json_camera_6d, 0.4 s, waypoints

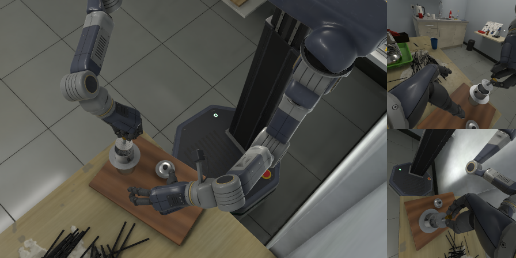R -190 14 1245, -17 60 78, 98 1 20, 7, tips 16 36 124, 24 59 125, 6 58 125, -10 43 55, -22 42 51. L -108 140 1184, -42 -19 89, 85 -41 32, 96, tips 15 12 123, 23 -106 124, 6 -106 125, -10 -40 66, -22 -39 60. Base. Camera 1363, 9 -45 -89
{"right": {"position": [-0.190, 0.014, 1.245], "rotation": [-0.112, -0.801, 0.587, 0.979, 0.013, 0.205], "gripper": 0.007, "thumb": [0.016, 0.036, 0.124], "index": [0.024, 0.059, 0.125], "middle": [0.006, 0.058, 0.125], "ring": [-0.010, 0.043, 0.055], "little": [-0.022, 0.042, 0.051]}, "left": {"position": [-0.108, 0.140, 1.184], "rotation": [-0.302, -0.891, -0.339, 0.855, -0.411, 0.317], "gripper": 0.096, "thumb": [0.015, 0.012, 0.123], "index": [0.023, -0.106, 0.124], "middle": [0.006, -0.106, 0.125], "ring": [-0.010, -0.040, 0.066], "little": [-0.022, -0.039, 0.060]}, "base": [0.000, 0.000, 0.000]}

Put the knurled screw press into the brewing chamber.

{"right": {"position": [-0.193, 0.020, 1.261], "rotation": [-0.201, -0.798, 0.569, 0.962, -0.051, 0.268], "gripper": 0.000, "thumb": [0.016, 0.048, 0.120], "index": [0.022, 0.053, 0.123], "middle": [0.005, 0.051, 0.122], "ring": [-0.010, 0.044, 0.055], "little": [-0.022, 0.042, 0.051]}, "left": {"position": [-0.147, 0.116, 1.252], "rotation": [-0.176, -0.790, -0.587, 0.855, -0.418, 0.307], "gripper": 0.096, "thumb": [0.015, 0.012, 0.123], "index": [0.023, -0.106, 0.124], "middle": [0.006, -0.106, 0.125], "ring": [-0.010, -0.041, 0.066], "little": [-0.021, -0.039, 0.060]}, "base": [-0.001, 0.000, 0.000]}
